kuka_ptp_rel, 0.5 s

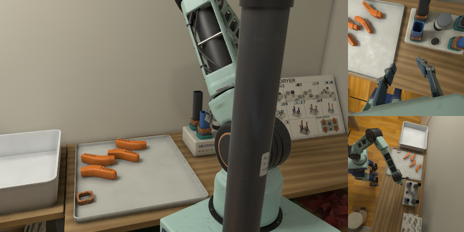R joints 0 37 -56 100 -131 -63 95, 459 -298 220, 21 8 -97, 17 -98 -5, 69. Torso joints 418. Base. Camera -317 415 608, 77 -52 -35, -56 -83 1

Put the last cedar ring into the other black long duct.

PTP_REL {A1 -9.58, A2 -4.49, A3 4.34, A4 8.82, A5 -0.04, A6 4.49, A7 -8.31}
GRIP(65.7)
